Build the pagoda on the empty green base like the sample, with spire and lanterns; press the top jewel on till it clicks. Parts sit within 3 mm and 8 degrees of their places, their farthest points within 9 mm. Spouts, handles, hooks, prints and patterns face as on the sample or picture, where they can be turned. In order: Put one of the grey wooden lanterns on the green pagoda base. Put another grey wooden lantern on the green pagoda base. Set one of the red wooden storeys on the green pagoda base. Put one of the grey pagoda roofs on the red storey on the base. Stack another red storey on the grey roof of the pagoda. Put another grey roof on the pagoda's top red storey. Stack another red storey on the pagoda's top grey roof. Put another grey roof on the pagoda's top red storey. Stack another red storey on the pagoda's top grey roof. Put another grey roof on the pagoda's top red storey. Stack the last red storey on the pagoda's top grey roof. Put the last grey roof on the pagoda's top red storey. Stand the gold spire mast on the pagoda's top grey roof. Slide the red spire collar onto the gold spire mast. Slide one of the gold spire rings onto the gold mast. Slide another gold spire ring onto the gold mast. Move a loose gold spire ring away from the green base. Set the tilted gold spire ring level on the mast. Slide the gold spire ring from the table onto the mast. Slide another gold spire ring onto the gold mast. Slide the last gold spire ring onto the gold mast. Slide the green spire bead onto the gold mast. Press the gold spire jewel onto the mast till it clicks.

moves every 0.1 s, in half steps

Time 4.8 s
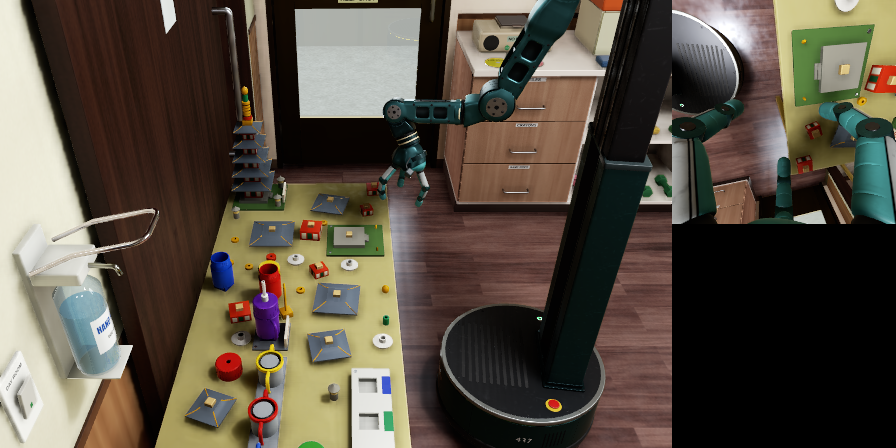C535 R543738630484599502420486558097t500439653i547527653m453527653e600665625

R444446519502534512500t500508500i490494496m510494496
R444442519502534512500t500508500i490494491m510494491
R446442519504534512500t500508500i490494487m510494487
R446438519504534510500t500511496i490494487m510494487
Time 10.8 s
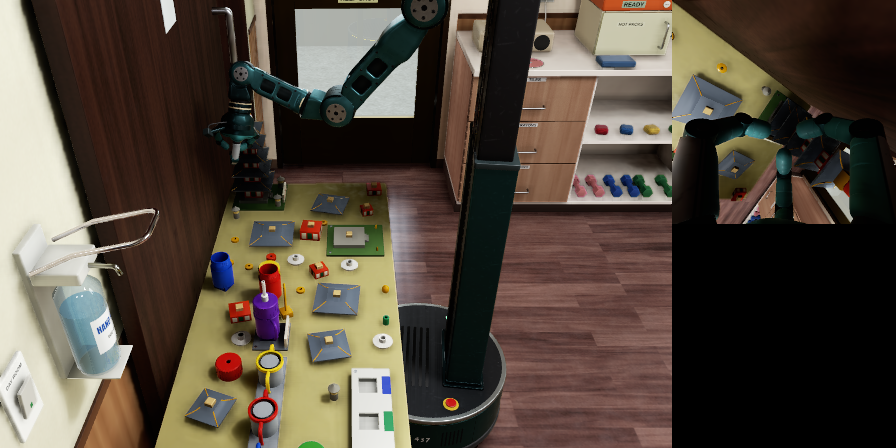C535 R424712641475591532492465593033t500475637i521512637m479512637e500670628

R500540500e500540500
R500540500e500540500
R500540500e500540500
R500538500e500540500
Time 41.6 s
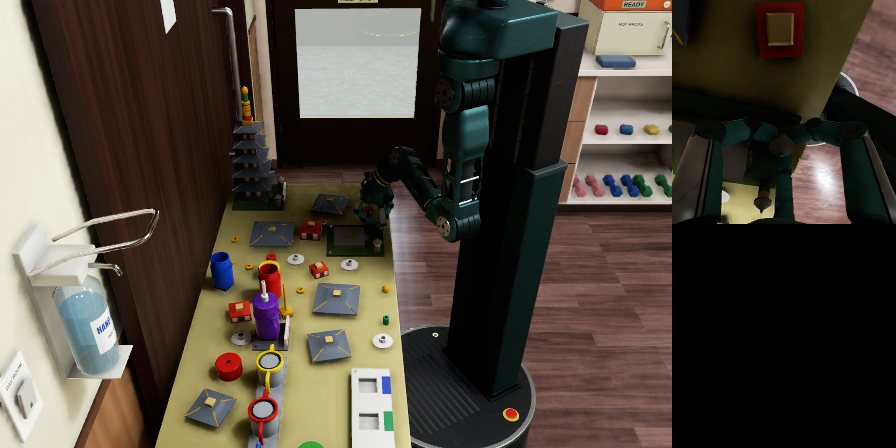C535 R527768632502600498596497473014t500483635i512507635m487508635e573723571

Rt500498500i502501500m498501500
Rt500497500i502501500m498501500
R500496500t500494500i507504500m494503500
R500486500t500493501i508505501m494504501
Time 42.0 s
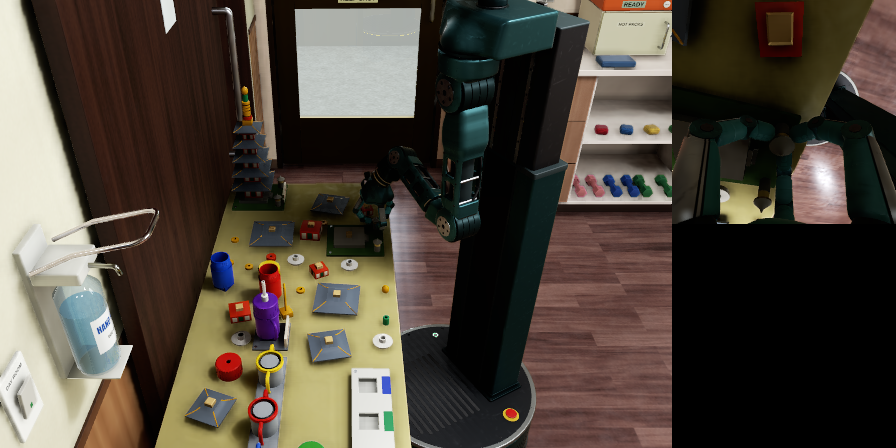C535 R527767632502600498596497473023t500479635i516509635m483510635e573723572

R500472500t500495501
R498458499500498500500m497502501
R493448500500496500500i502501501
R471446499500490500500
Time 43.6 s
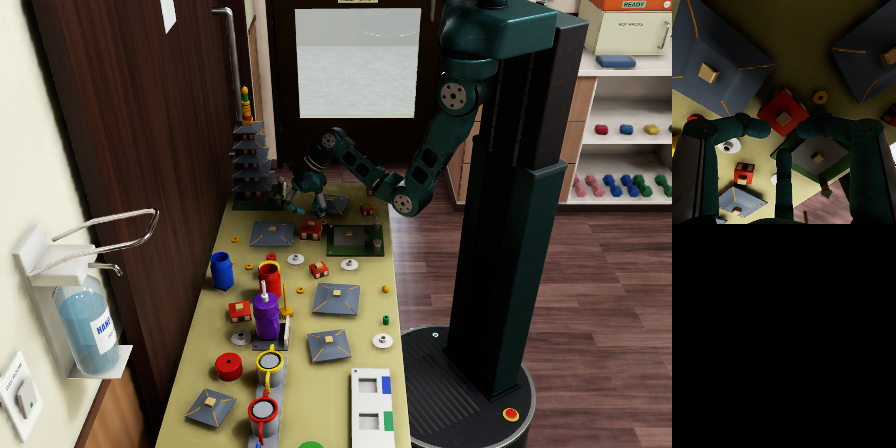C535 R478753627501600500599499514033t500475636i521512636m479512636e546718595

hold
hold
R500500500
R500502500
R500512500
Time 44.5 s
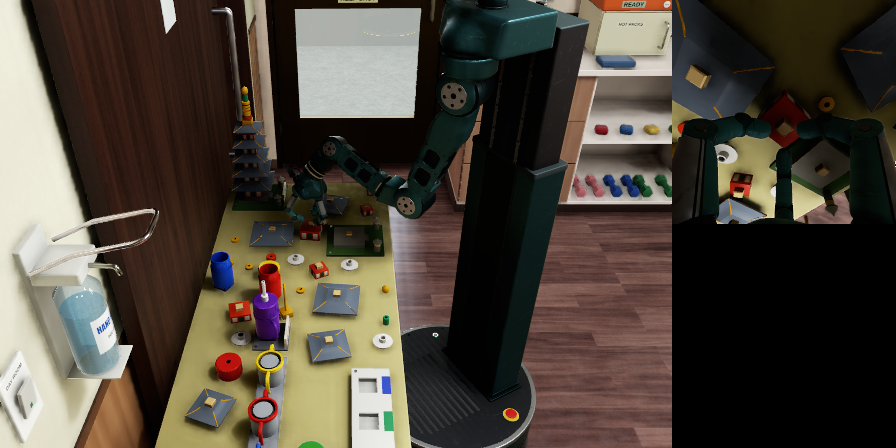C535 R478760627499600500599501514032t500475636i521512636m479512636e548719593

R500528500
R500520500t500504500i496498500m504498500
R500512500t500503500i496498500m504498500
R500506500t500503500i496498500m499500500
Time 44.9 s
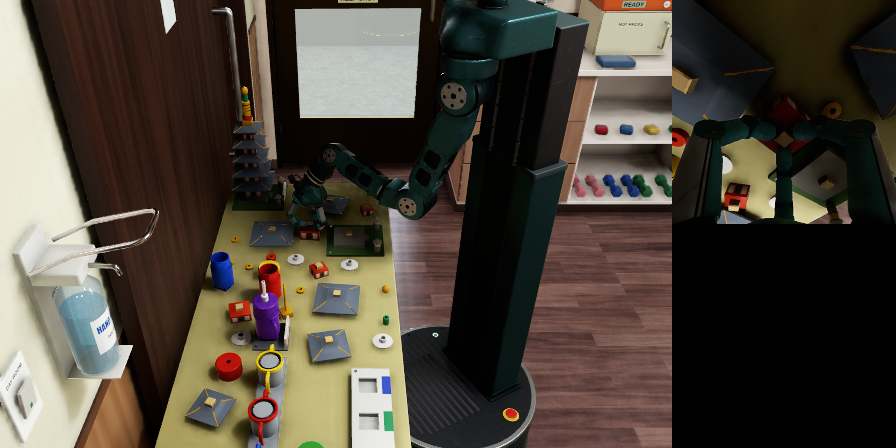C535 R478765627499600500599501514021t500481637i517510636m484510636e549719593

Rt500504500i496498500
Rt500502498i496498498m504498498
Rt500508494i488493491m514492491
Rt500513489i481489483m522487482
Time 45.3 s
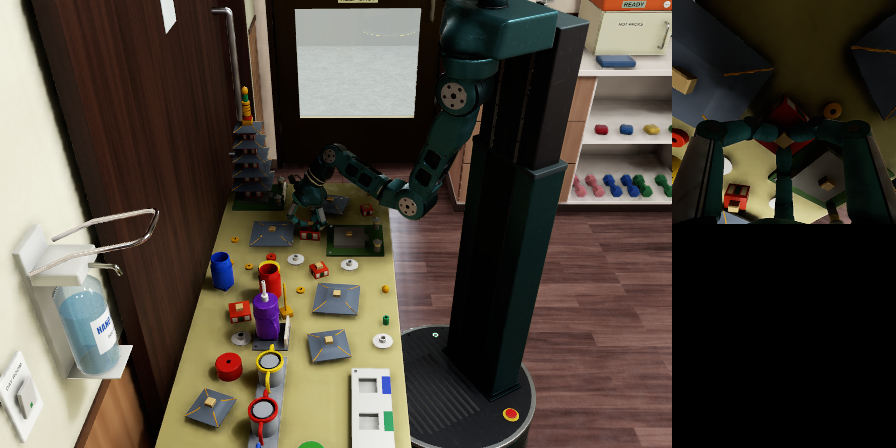C535 R478765627499600500599501514018t500484636i514508636m484509636e549719593

R501498498i482490484m521488483
R503486500i482490484
R507470498500498500500i481490484
R528454493500494500500t500514489i481489483
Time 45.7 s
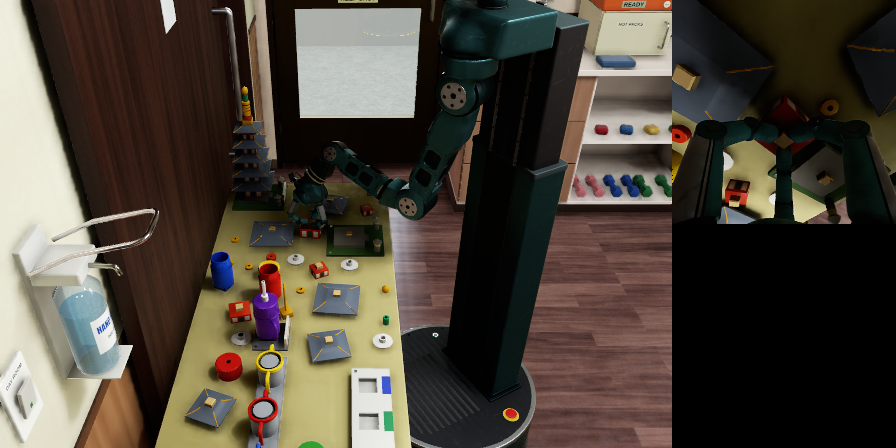C535 R478763627499600500599501514017t500484636i514508636m484509636e549719593

R552444484500490500500i480489482m523487481
R574448478500488497500t500515488i479489481m523486480
R586462474500488497500
R587480473498492499500
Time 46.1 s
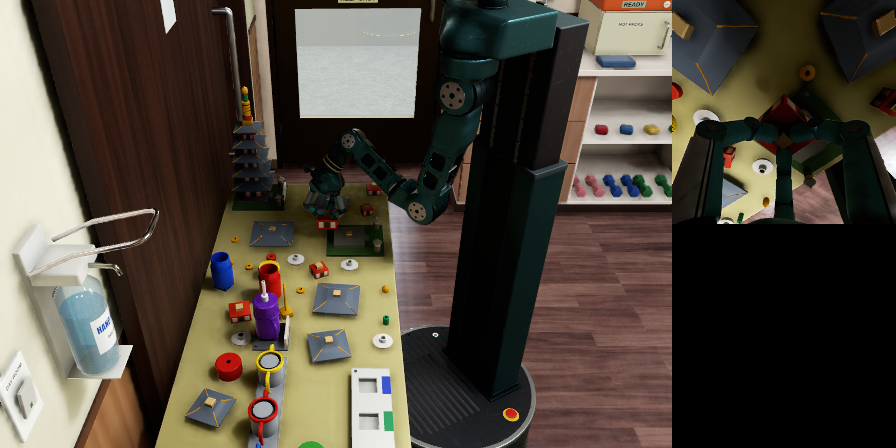C535 R493752623499600500597501523017t500484636i514508636m484509636e557722589

R581498475498496499500
R558512483
R532518491
R512514497
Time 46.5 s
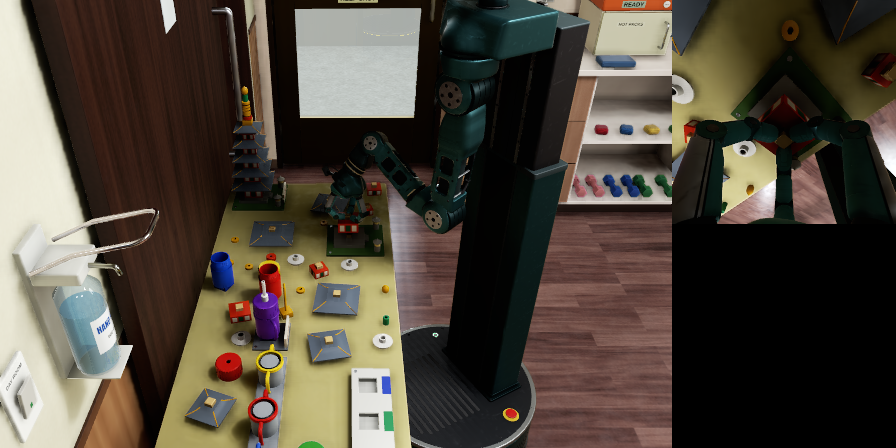C535 R506753619499600500597501524017t500484636i514508636m484509636e566723582

hold
hold
hold
R500506500
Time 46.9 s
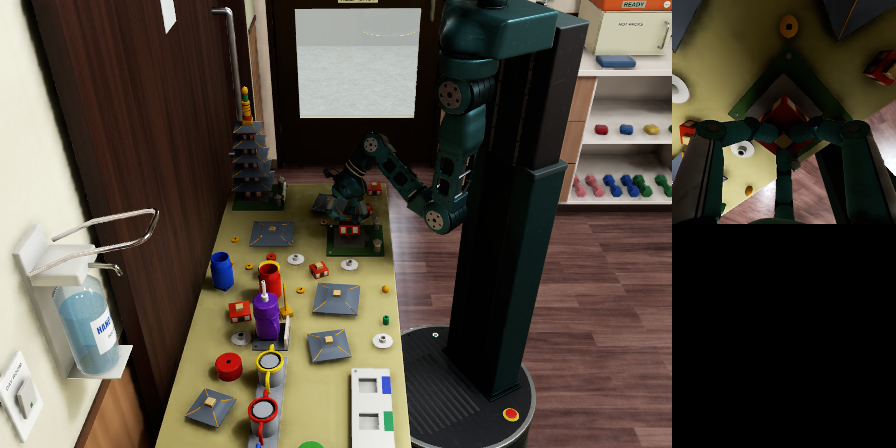C535 R506754619500600500597500524017t500484636i514508636m484509636e567723581

R498514499502498501500i479489481
R498516499i479489481
R500514500i479489481
R500514500i479489481
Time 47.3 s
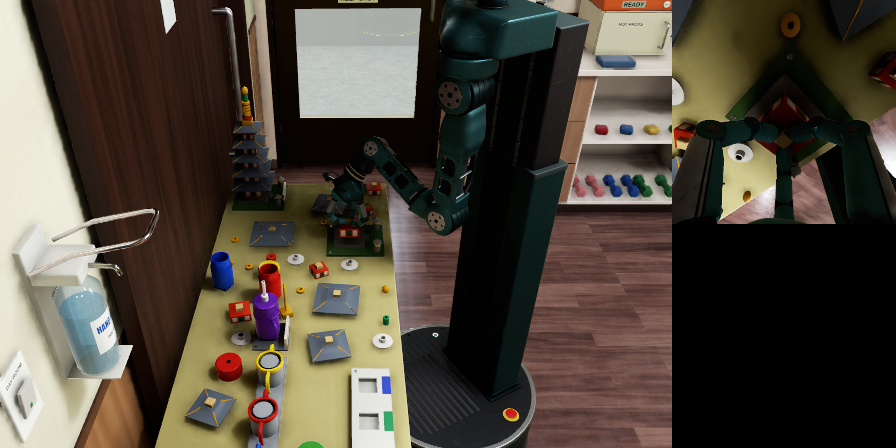C535 R506757619499600500597500525017t500484636i514508636m484509636e568723580

R500514500i479489481
R500514500i478489481
R501516498i478490481
R500518500i478490481
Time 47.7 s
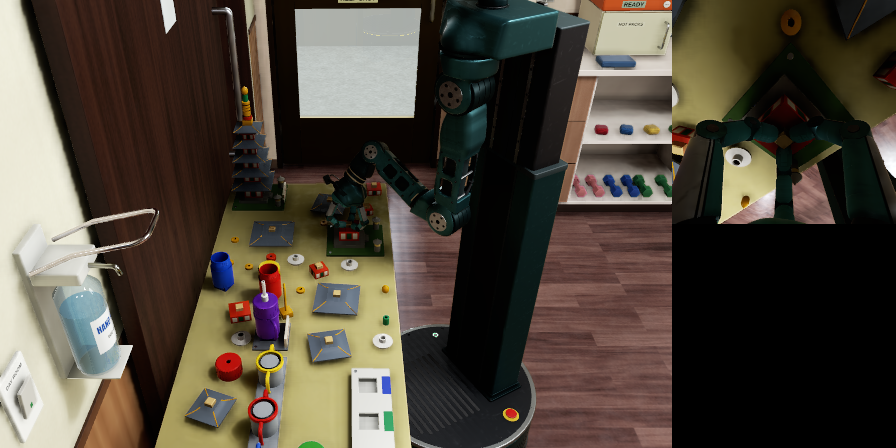C535 R506759619499600500597501525017t500484636i514508636m484509636e568723579

R500516500i478490481
Rt500515489i478490481m523486481
Ri478490481
R500512500i478490481
Ri478490481
Rt500511492i483492487m518489487
R500506500t500504497i493497496m507496496
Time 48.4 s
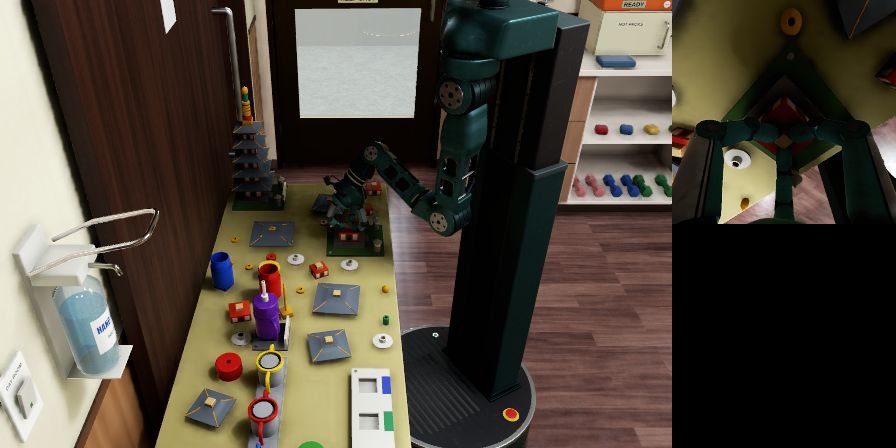C535 R506760619499600500597501525017t500484635i514508636m484509635e569723579

R500500500t500499500i500500501m500500501
R500498500t500498500i501501500m499501500
Rt500498500i502501500m498501500
R500488500t500497500i503502500m498501500
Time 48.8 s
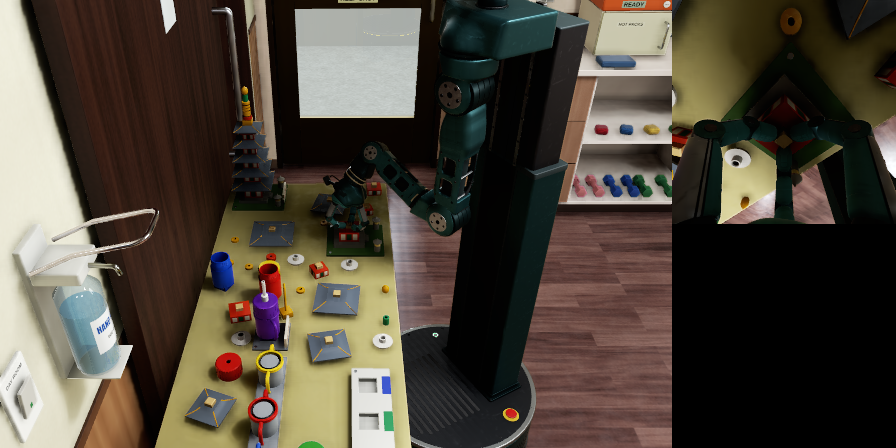C535 R506760619499600500597501525021t500482636i515509636m482510636e568723579

R494478501t500494500i506503500m496503500
R478472503
R459470505m498501500
R435470507
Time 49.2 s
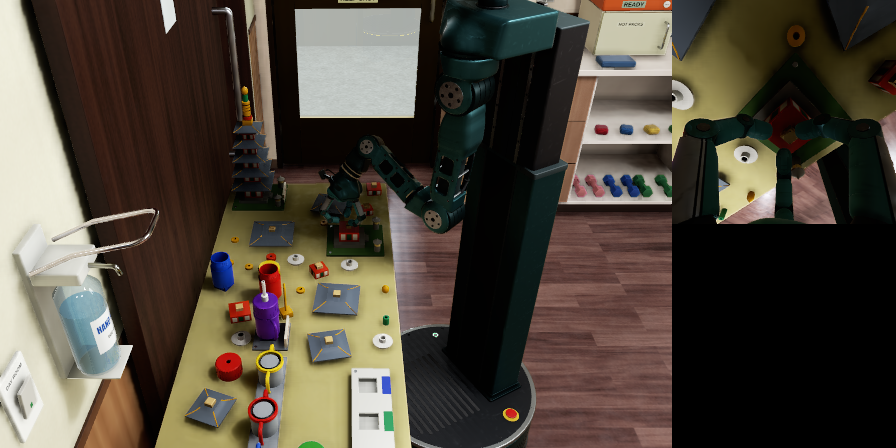C535 R501754619499600500597501525031t500477636i520512636m479512636e564723583

R417470508t500499500
R406472510t500499501
R400474510
R399476512
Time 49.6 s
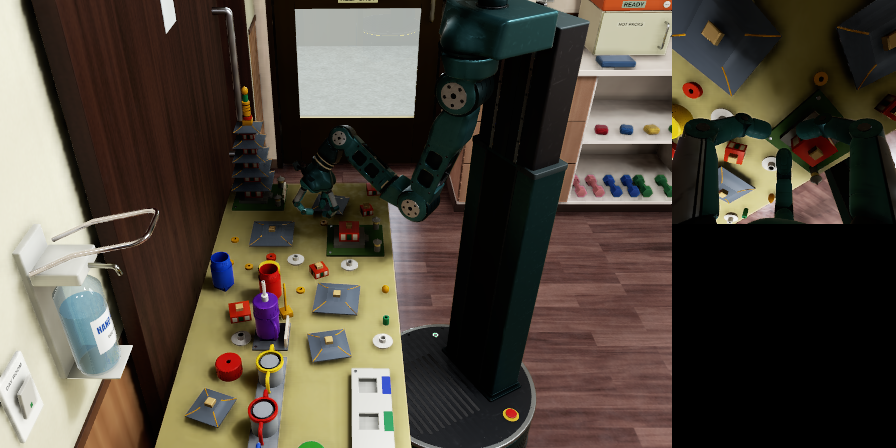C535 R482748621500600500597500525032t500475636i521512636m479512636e548719593

R399482512
R400494510
R403506510
R414526508500500500500
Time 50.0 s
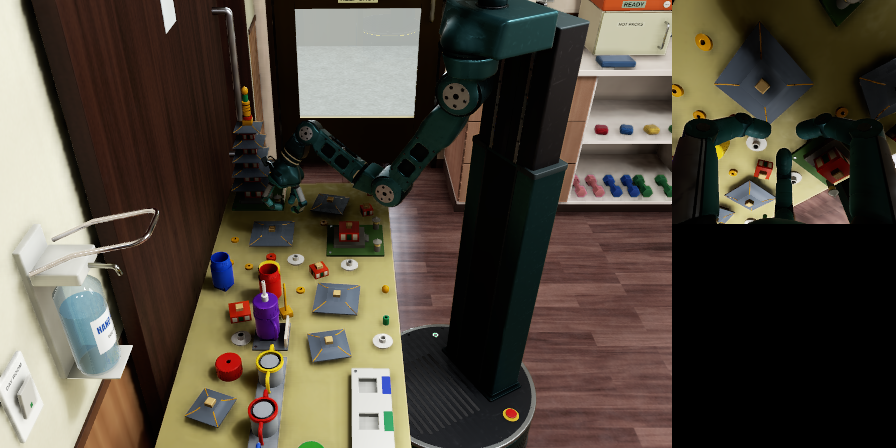C535 R460747624500600500597500525032t500475636i521512636m479512636e532712599

R431540506
R458542503
R480534503
R496520502
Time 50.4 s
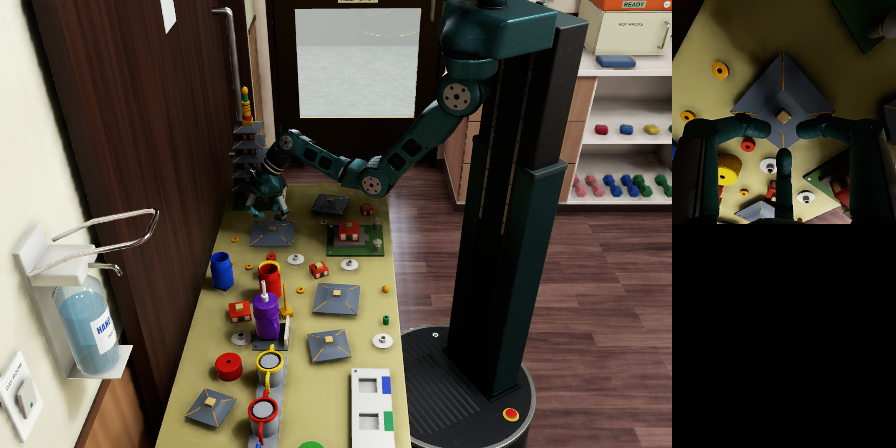C535 R449755624501600500597499525032t500475636i521512636m479512636e525707600

hold
hold
hold
R501512498
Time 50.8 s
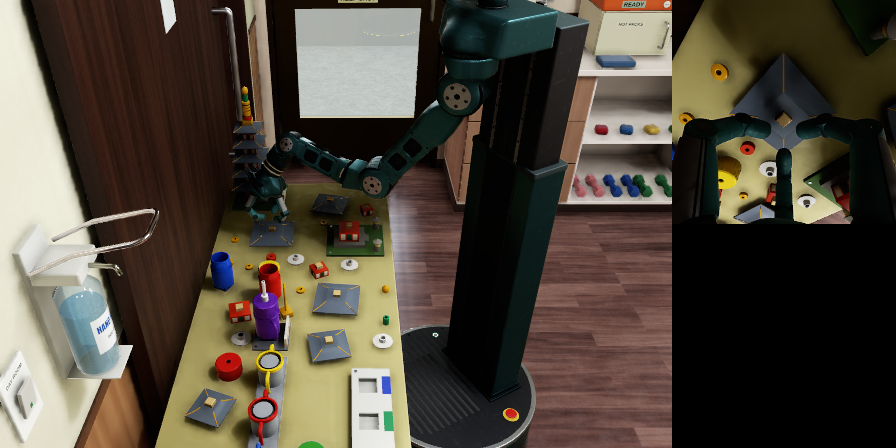C535 R449755625500600500597500525032t500475636i521512636m479512636e525707600

R500524497
R500534497
R500536500t500503500i498499500m502499500
R500534500t500505500i496498500m504498500
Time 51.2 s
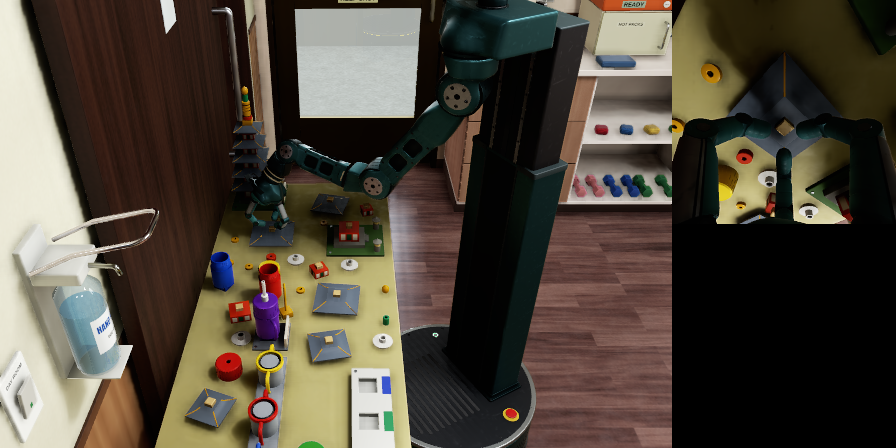C535 R449762624500600500597500525031t500476637i520512636m479512636e526708600

R500528500t500505500
R500520500t500504500i496498500m504498500
R500512500t500504500i496498500m504498500
R500506500i496498500m501499500
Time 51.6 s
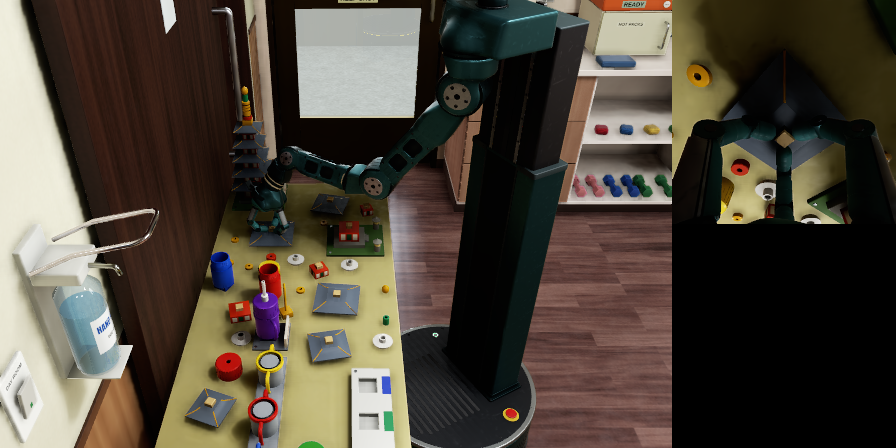C535 R449766624500600500597500525021t500481637i516509636m483510636e526708600

Rt500504500i496498500m499501500
Rt500501499i496498498m504498498
Rt500508494i488493491m514492491
Rt500514489i481489483m522487482
R500498500t500512491i483490486m519489486
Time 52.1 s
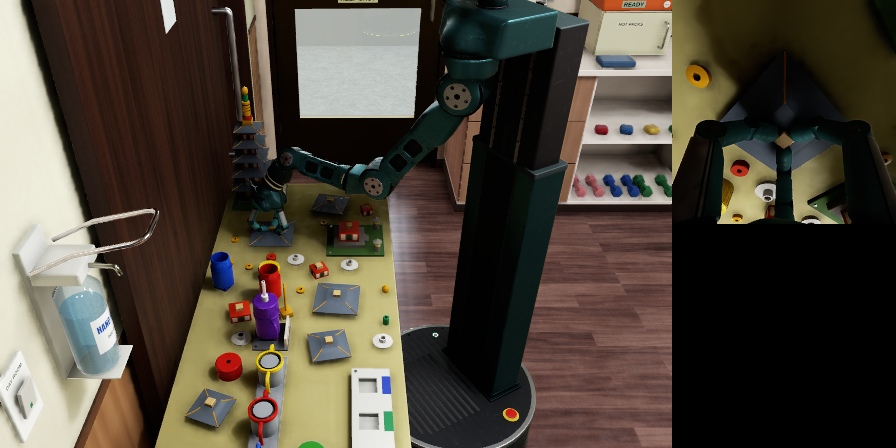C535 R449767624500600500597500525018t500484636i514508636m484509636e526708600

R502488501t500511492i484491487m517490487
R506474499
R521454498i483491486m518490486
R542440497t500512491
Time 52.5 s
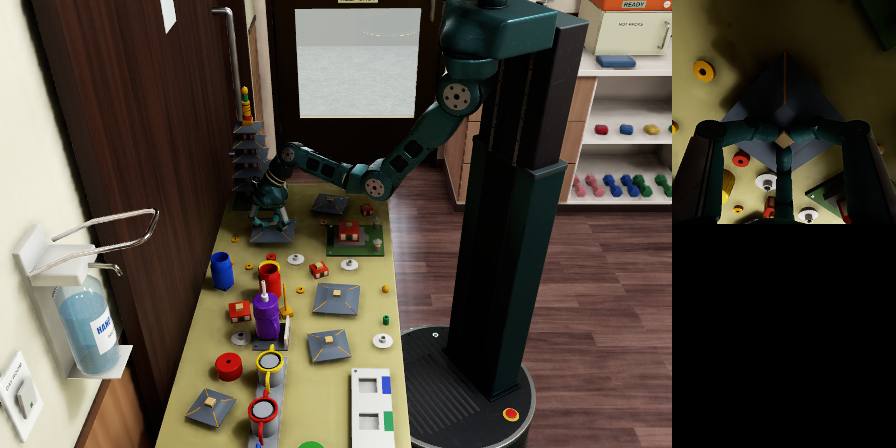C535 R451761624500600500597500525017t500484636i514508636m484509636e528709599

R565436496t500513489i481489483m520488483
R581440495t500515488i479488481m522487481
R586444494i478488480m523487480
R589446494
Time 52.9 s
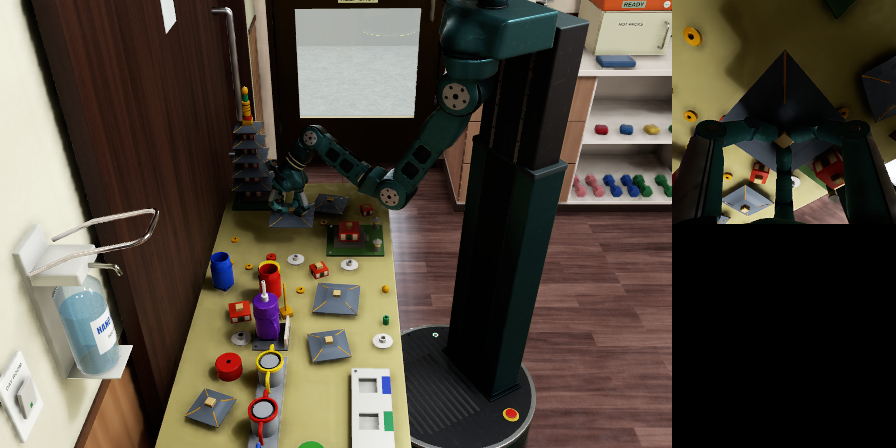C535 R467748623499600500597501525017t500484636i514508636m484509636e538715597

R593456492i478488480
R597470490
R601486488
R602502486
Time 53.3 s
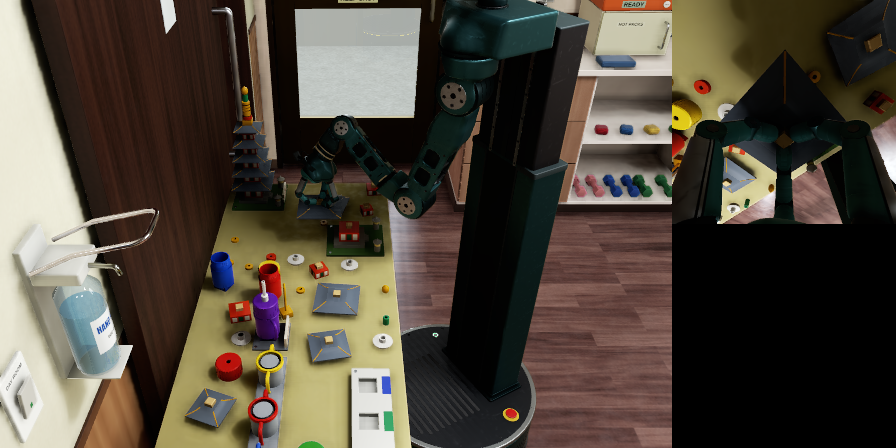C535 R488741621499600500597501525017t500484636i514508636m484509636e550720593

R594514488
R578522489498502499500
R552526491
R528524496
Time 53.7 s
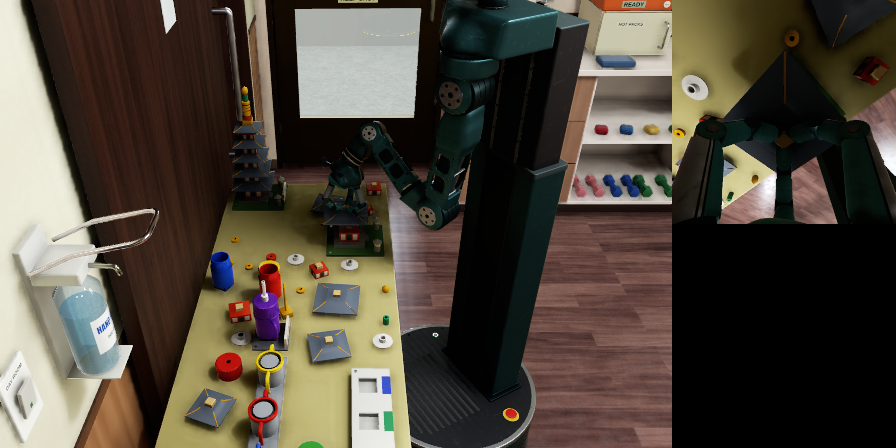C535 R505745619499600500597501524017t500484636i514508636m484509636e563723585

R511514498
hold
hold
hold
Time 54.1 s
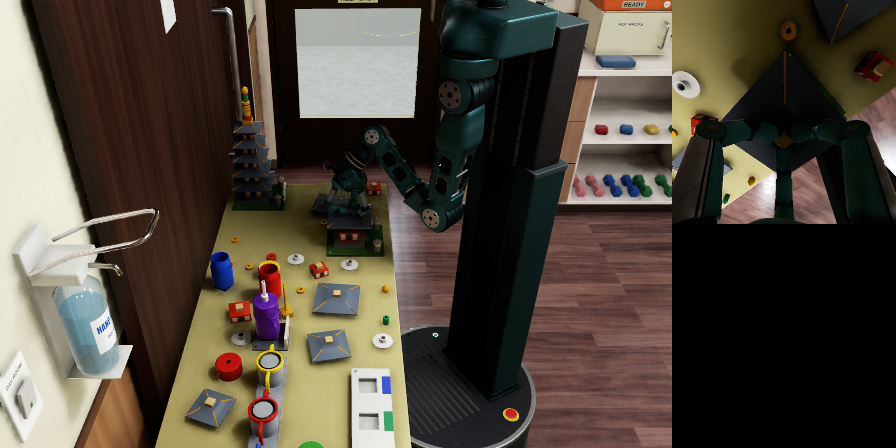C535 R506747619500600500597500524017t500484636i514508636m484509636e565723583

R500506500501498498500
R499514502503496500500
R499516502
R500516500
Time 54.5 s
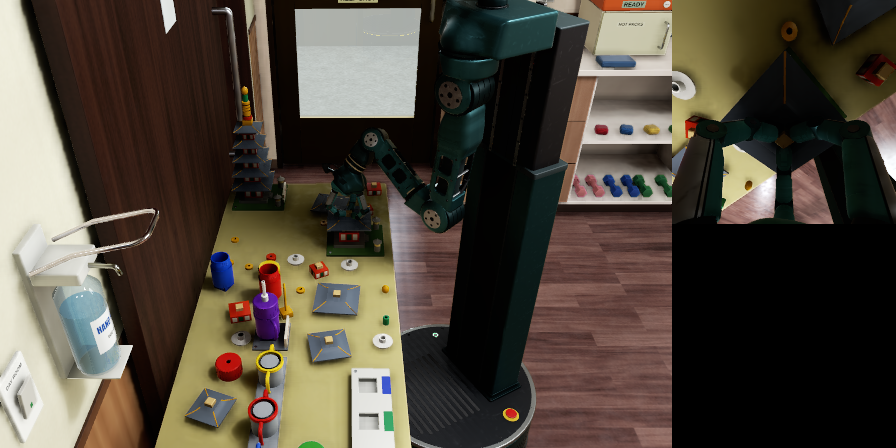C535 R506750619500600501597500526017t500484636i514508636m484509636e565723583

R501514498
R500514500i478489480
R500514500i478489480
R500516500i478489480
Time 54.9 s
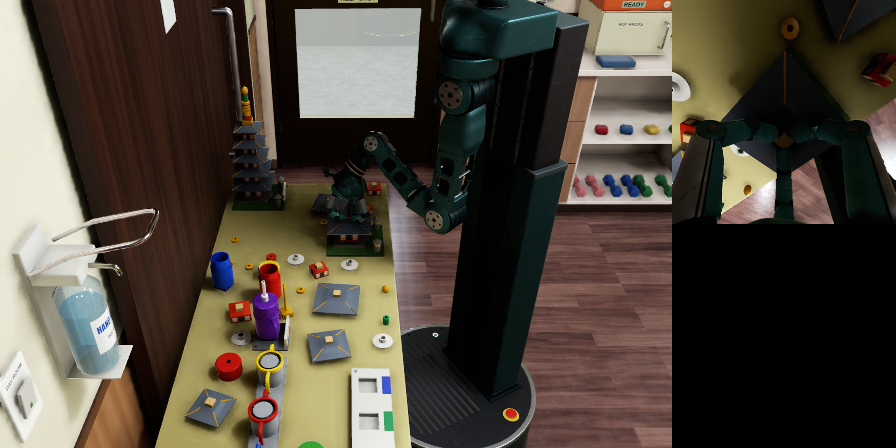C535 R506753619500600501597500526017t500484636i514508636m484509636e566723581

R500516500i478489480
R500514500i478489480
R500512500i478489480m523487481
Ri478489480
Ri478489480
Ri478489480
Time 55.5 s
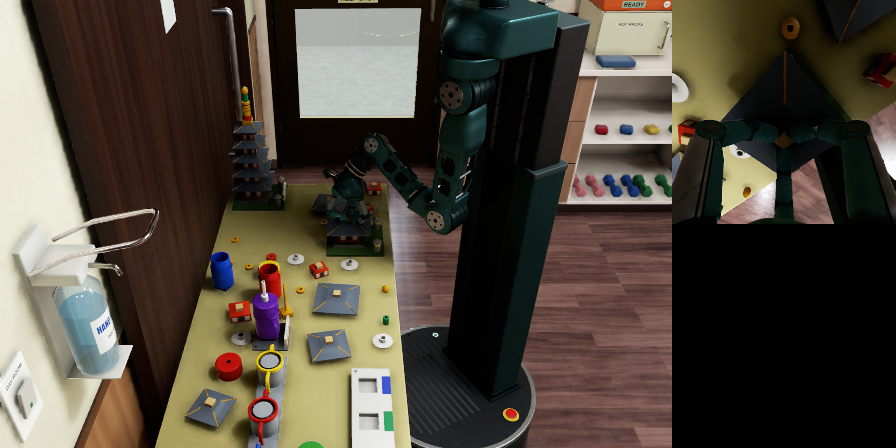C535 R506754619499600501597500526018t500484635i514508636m484509635e567723581

Rt500512492i482491486m518490487
R500506500t500504497i493497496m507496496
R500500500t500499500i500500501m500500501
Rt500498500i501501500m499500500
R500498500t500498500i502501500m498501500
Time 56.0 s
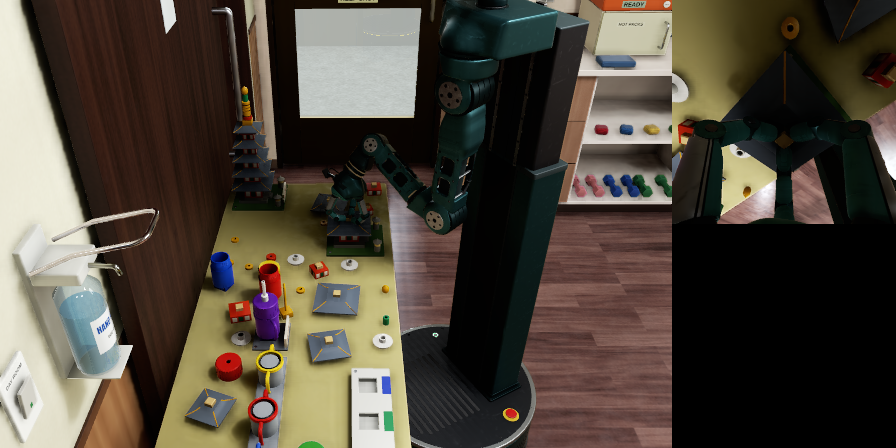C535 R506754619500600501597500526020t500482636i515509636m483510636e567723581

R500486500t500497500i503502500m498501500
R495472496500498500500t500494500i506503500m495503500
R480464480500494500500m496502500
R463464463500488500500
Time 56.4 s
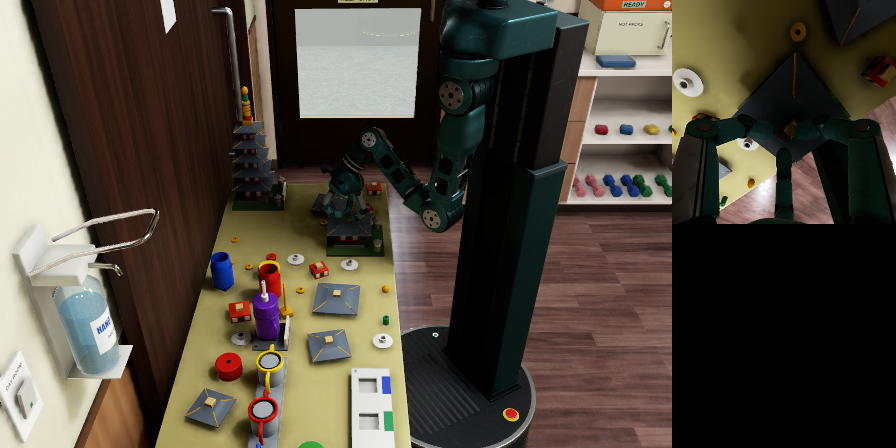C535 R503748616500600501596500529030t500477636i520511636m479512636e564723583

R446468445500482500500
R433472430499478502500
R427480423497478500500
R426486422498478499500
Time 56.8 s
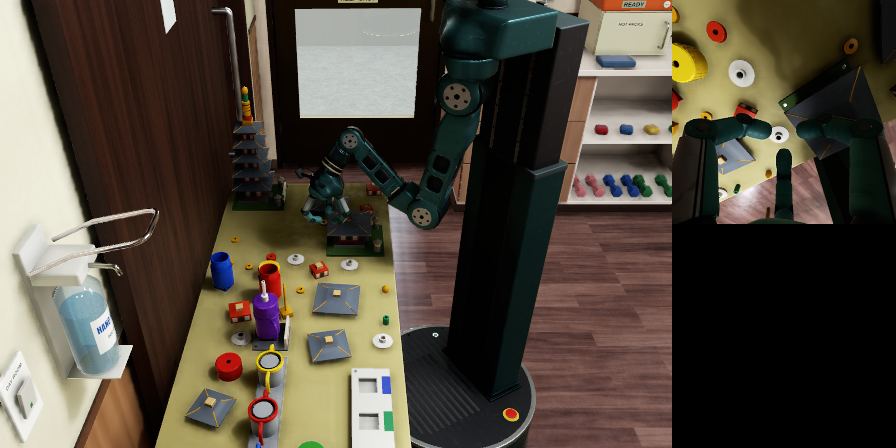C535 R491743603500600501591500542032t500476636i521512636m479512636e556722585

R426488422500476500500
R426490422499476502500
R426492422499476502500
R425494424499476502500
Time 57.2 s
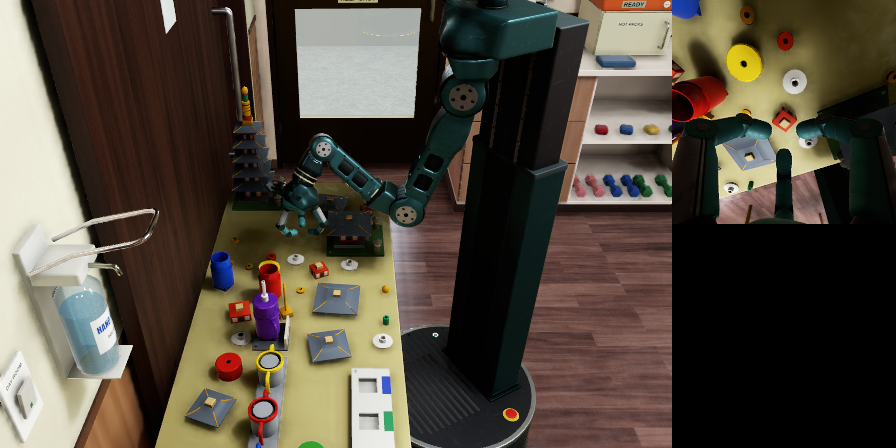C535 R472740584500600501580499559032t500476636i521512636m479512636e543719584

R425494424499476502500
R426494422499476502500
R426494422499476502500
R427496423497478500500
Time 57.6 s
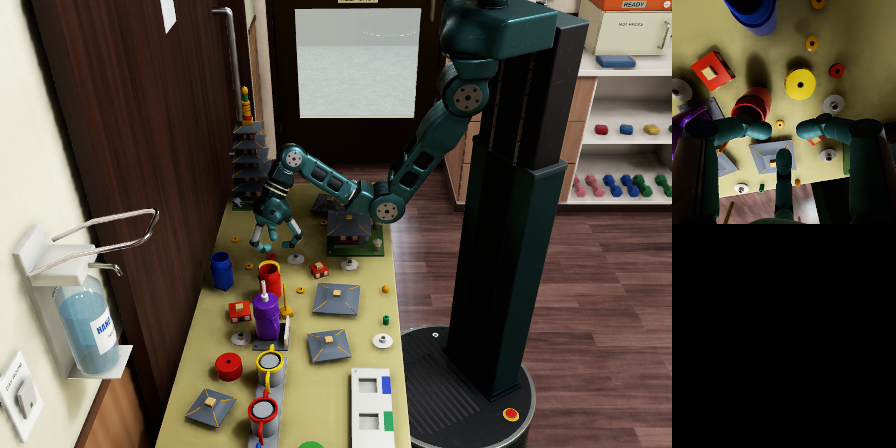C535 R456739567500600501569499573032t500476636i521512636m479512636e529713579

R429500422497478500500
R430508420499478502500
R437524418499482502500
R444540421499484502500
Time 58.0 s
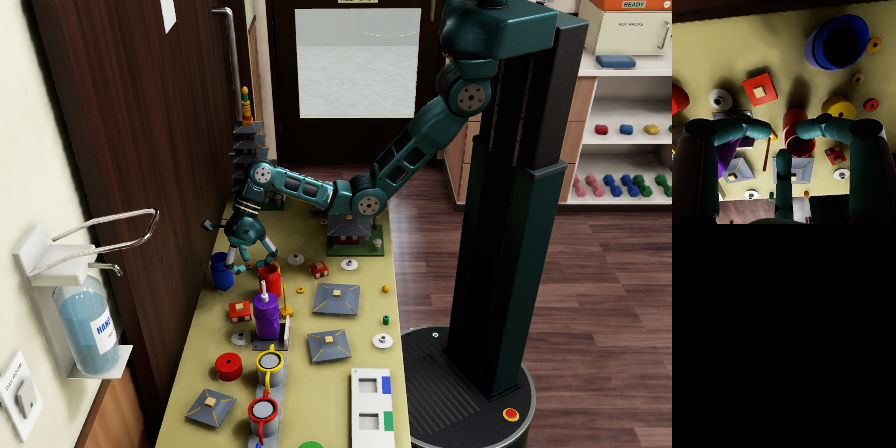C535 R442743549501600500557499582032t500476636i521512636m479512636e516704572

R459554437499488502500
R471562456499492502500
R484556478
R495540494499498502500
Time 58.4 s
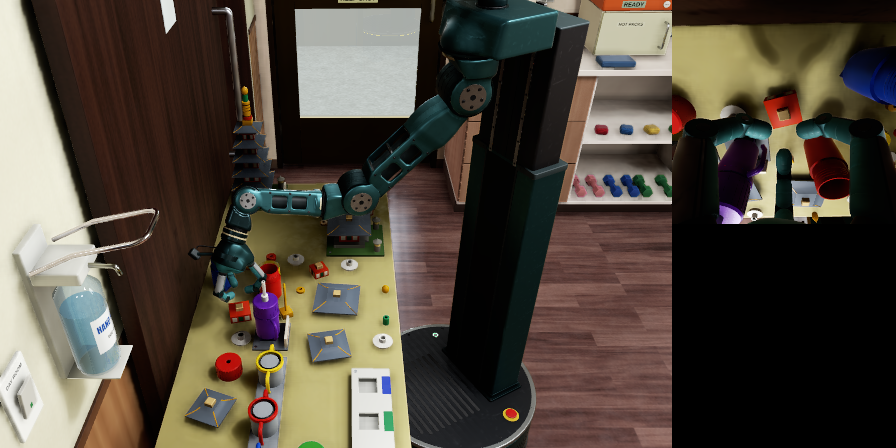C535 R436754541501600500553499585032t500476636i521512636m479512636e510698568

R500520500
hold
R499502502
hold
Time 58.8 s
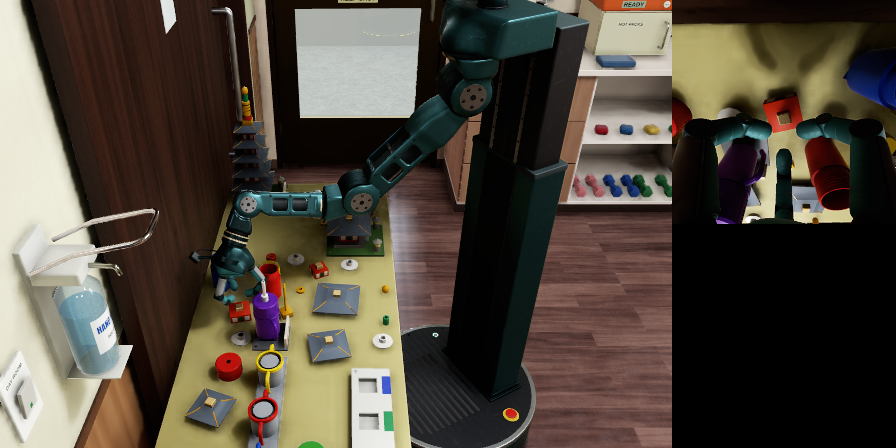C535 R436756541500600500552500585032t500476636i521512636m479512636e510699568

R500500500
R500500500
R500510500
R499522502499502502500
R497532500
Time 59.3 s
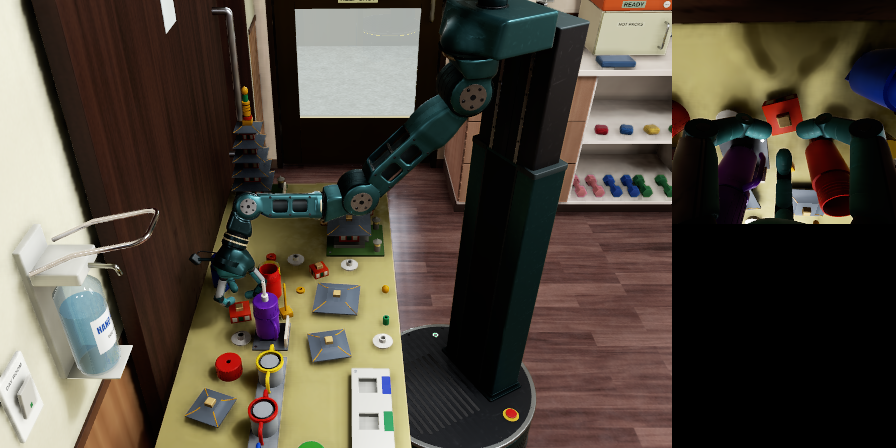C535 R436758541500600500553500585032t500476636i521512636m479512636e510699568

R500538500t500503500i498499500m502499500
R500534500t500505500i496498500m504498500
R500528500
R498518499t500504500i496498500m504498500
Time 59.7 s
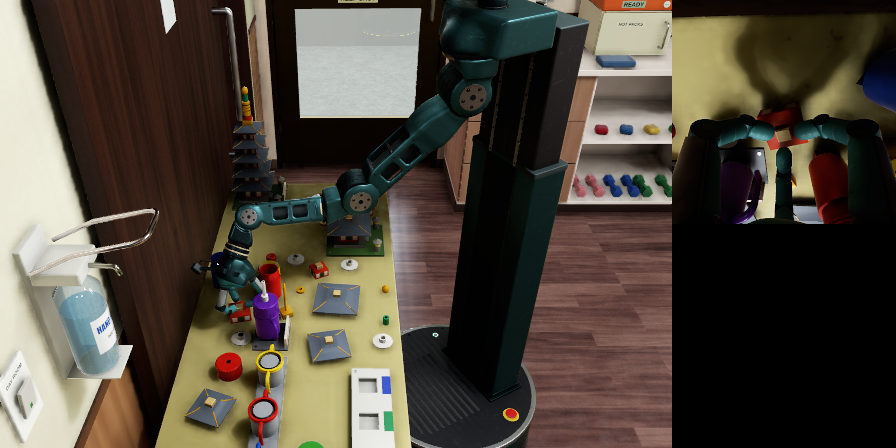C535 R436766541500600500553500585025t500480636i518510636m481511636e510698568

R500514500i496498500m504498500
Rt500503500i496498500m504498500
Rt500503500i496498500m504498500
Rt500501499i496498498m504498498
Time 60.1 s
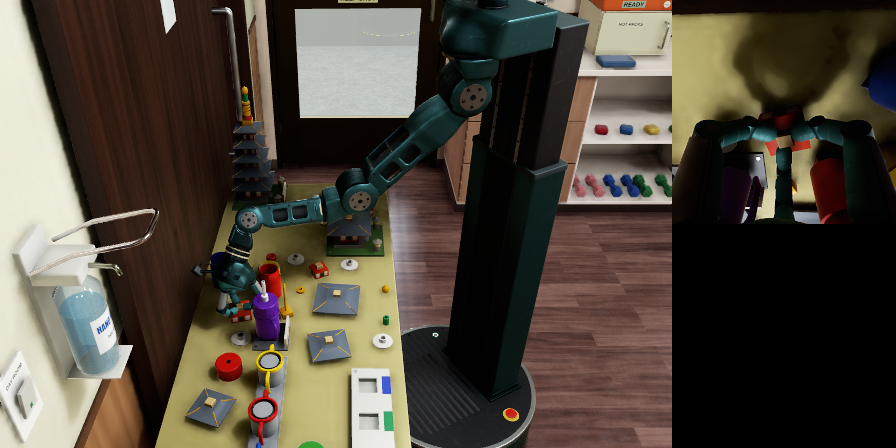C535 R436767541499600499553501585019t500482636i515509637m484509637e509698568

Rt500508494i488493490m512493490
Rt500514489i480489482m520489482
Rt500516488i478487480m522487480
hold
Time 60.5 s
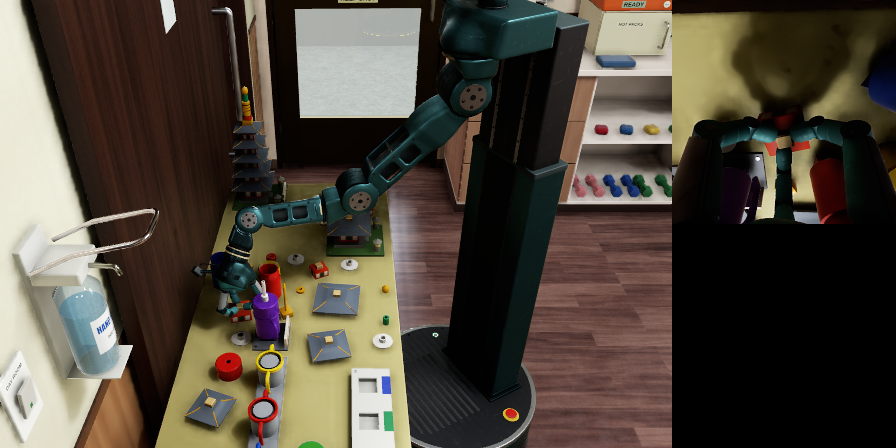C535 R436767541500600500553501585018t500483635i515508636m485509636e509698568

hold
R500498500
R500486500e500484500
R500468500e498464499
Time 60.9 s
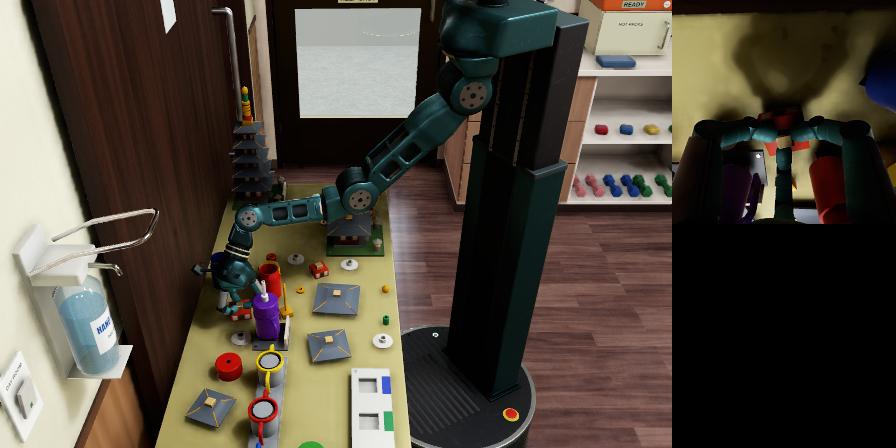C535 R436765541500600500553500585018t500483635i514508636m485509636e510697568

R498452499e498454499
R501446498e503458500
R501446498e503460500
R500452500e500458500
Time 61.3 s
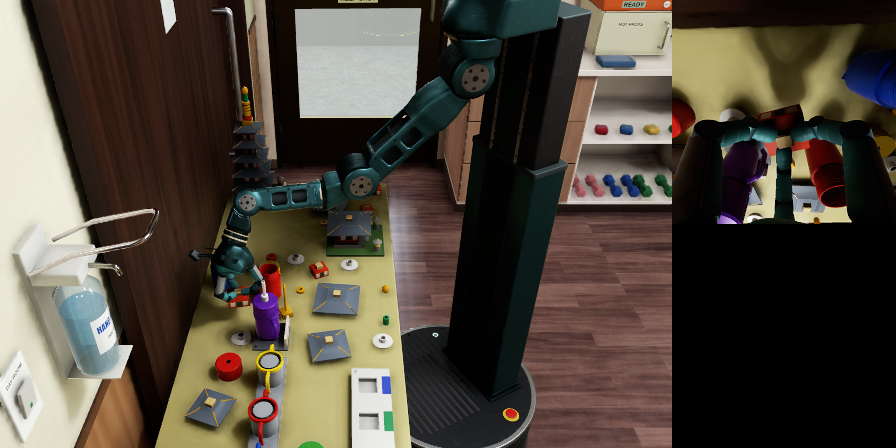C535 R436754541499600500553501585018t500483635i514508636m485509636e510687568

R500460500e498458499
R500460500e498458499
R500464500e498456499
R500474500e496458499
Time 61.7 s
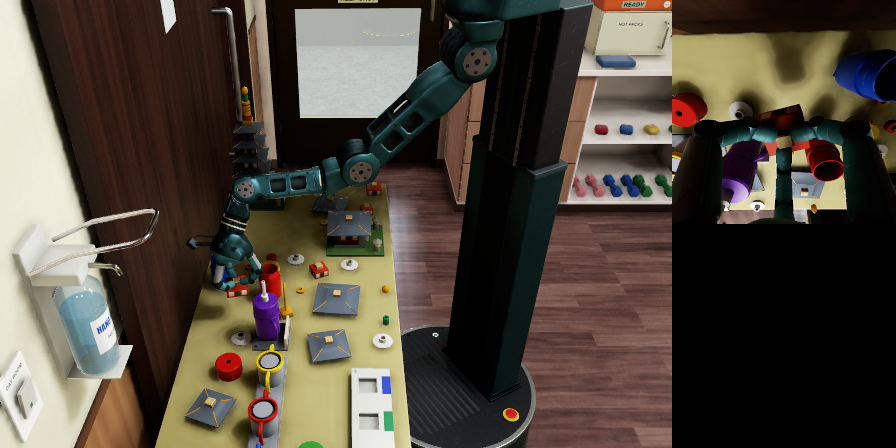C535 R436746541500600500553501585018t500483635i514508636m485509636e510678568

R500488500e497476500
hold
hold
hold
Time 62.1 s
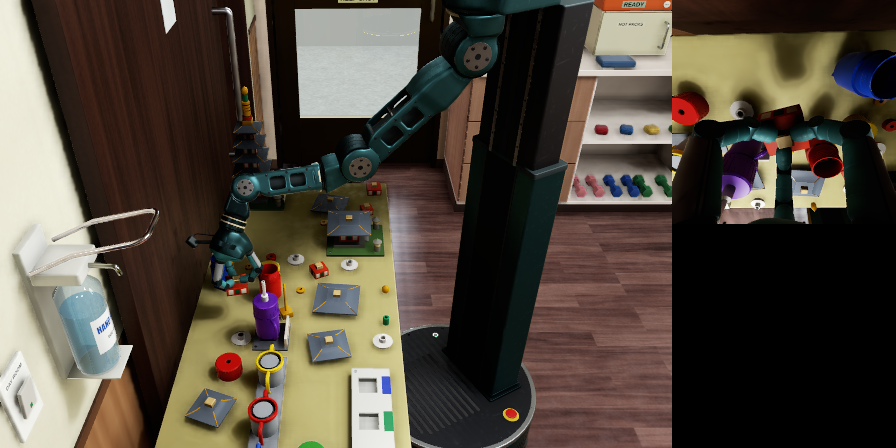C535 R436745541500600499553501585018t500483635i514508636m485509636e509675568

hold
R504488511500498500500
R508478523500496500500
R515466544
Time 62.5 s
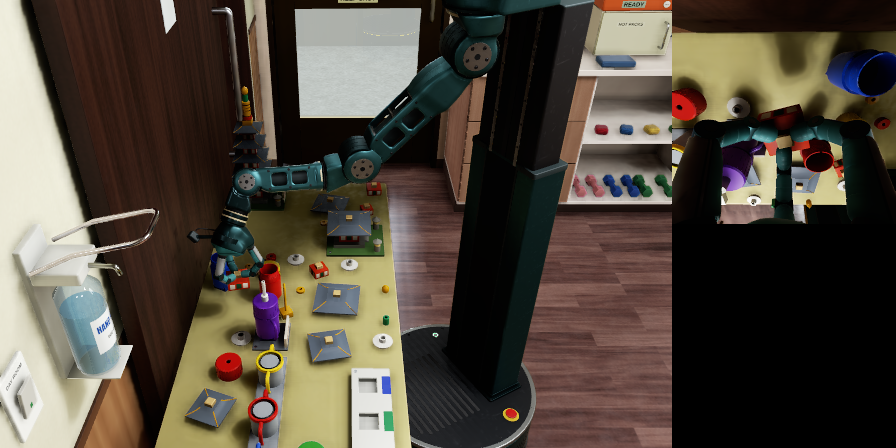C535 R437742544499600499551501586018t500483635i514508636m485509636e511677569

R525458561
R542462574501502498500
R559472581501504498500
R568484583501506498500t500515490
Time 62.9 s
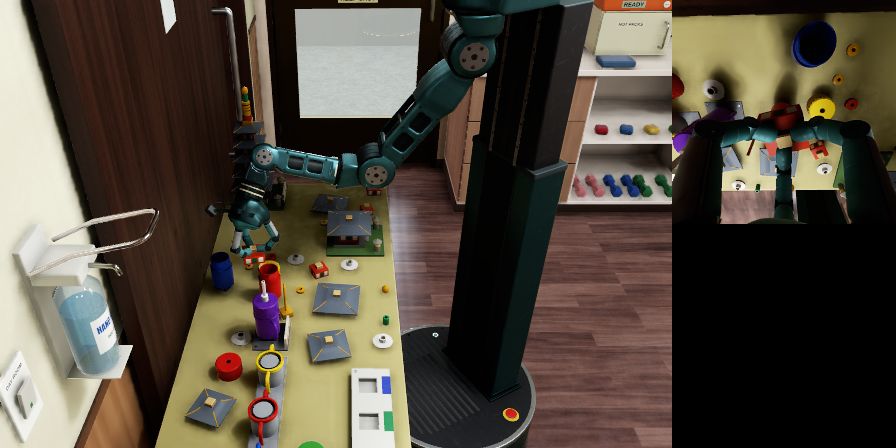C535 R447735560499600500553501585018t500483635i514508636m485509636e521685576

R572492581501508498500
R576498579501508498500
R576502579500506497500
R576504579500506497500
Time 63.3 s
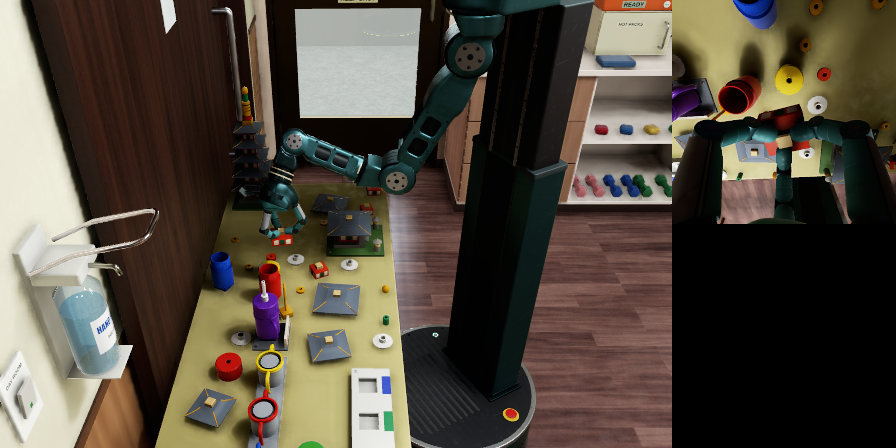C535 R463734578500600499558501582018t500483635i514508636m485509636e535693583

R577504577501506498500
R578506576501506498500
R578506576501508498500
R577508575501508498500
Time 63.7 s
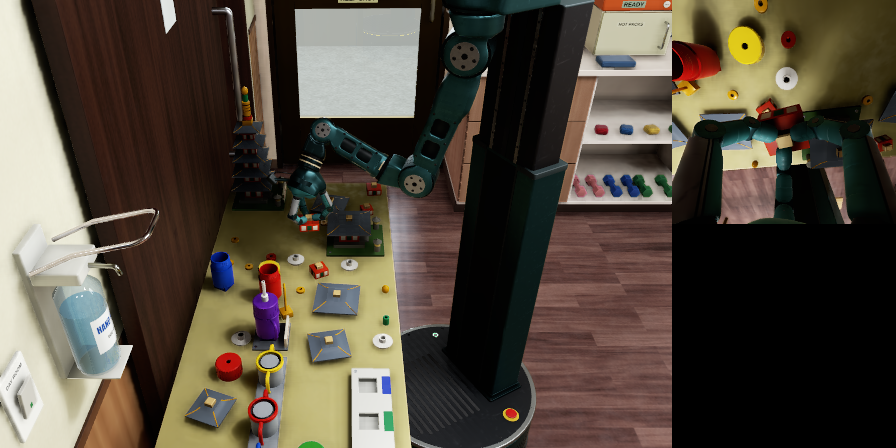C535 R480735594500600500562500579018t500483635i514508636m485509636e549698586

R577510575501506498500
R578512576501508498500
R577512575501510498500
R572516571501510498500
